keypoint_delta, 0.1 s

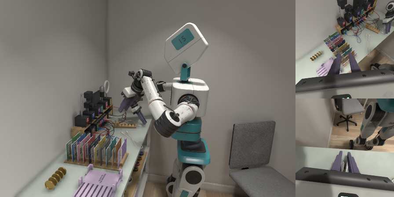R 13 731 1683, 56 82 -14, -24 0 -97, 21. L -117 398 1088, -43 82 38, 67 0 75, 30. Base. Camera 767, 2 29 96, 100 -5 0

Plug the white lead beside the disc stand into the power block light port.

R499502507502499509497499491 B500500500
